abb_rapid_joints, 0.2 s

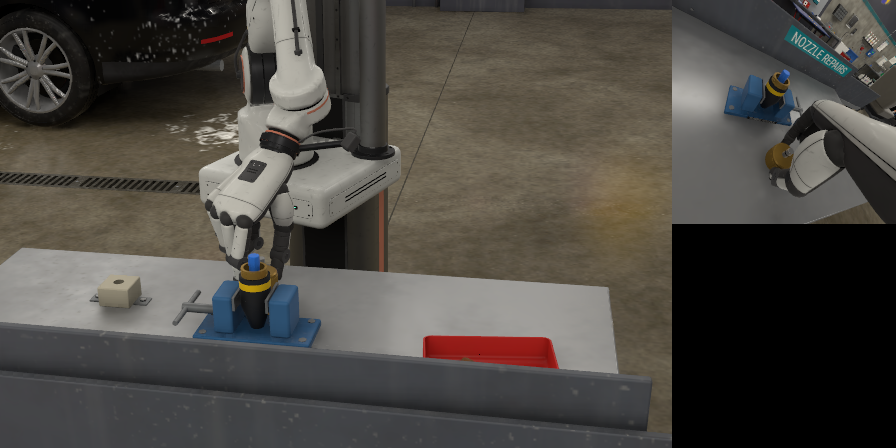R joints -41 9 130 -74 35 96, 491 263 879, 0 1 -100, 99 -15 0, 25, tips 21 34 176, 22 96 178, 9 64 90, -15 60 80, -31 60 72. Torso joints 495. Base. Camera 1589 1075 1521, -79 -48 -38, -52 86 -2
MoveAbsJ [-41.1,9.4,130.3,-73.8,34.8,96.0], vmax, fine, tool0;
g_MoveTo 25.1;
Set_thumb [21.0,33.5,176.1];
Set_index [21.5,95.9,177.7];
Set_middle [9.2,64.0,89.5];
Set_ring [-14.5,60.4,79.8];
Set_little [-31.3,59.6,72.2];
Set_torso [495.3];
Set_base [0.0,0.0,0.0];

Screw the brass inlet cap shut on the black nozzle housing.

MoveAbsJ [-41.0,6.6,129.3,-68.8,36.7,89.1], vmax, fine, tool0;
g_MoveTo 10.1;
Set_thumb [24.2,61.7,168.5];
Set_index [25.6,67.7,169.2];
Set_middle [9.3,64.1,89.5];
Set_ring [-14.9,60.8,79.6];
Set_little [-30.8,59.5,72.0];
Set_base [0.2,-0.1,0.0];
